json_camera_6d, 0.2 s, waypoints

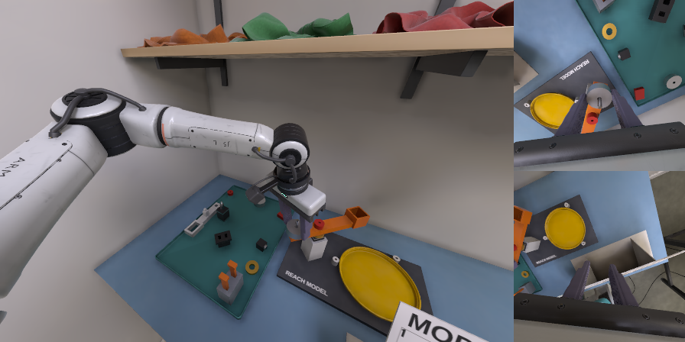R 368 139 166, 0 85 53, 52 45 -73, 40. L 105 149 457, 20 74 65, -60 -43 68, 51. Base. Camera 530, 0 -84 -54
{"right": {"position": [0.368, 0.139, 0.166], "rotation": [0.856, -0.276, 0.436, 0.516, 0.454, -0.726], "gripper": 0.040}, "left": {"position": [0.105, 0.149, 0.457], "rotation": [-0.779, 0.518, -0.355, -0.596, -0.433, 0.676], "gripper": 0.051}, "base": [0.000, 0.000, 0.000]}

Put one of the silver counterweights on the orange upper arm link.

{"right": {"position": [0.367, 0.140, 0.166], "rotation": [0.856, -0.276, 0.436, 0.516, 0.454, -0.726], "gripper": 0.040}, "left": {"position": [0.105, 0.149, 0.457], "rotation": [-0.779, 0.517, -0.354, -0.596, -0.435, 0.676], "gripper": 0.066}, "base": [0.000, 0.000, 0.000]}
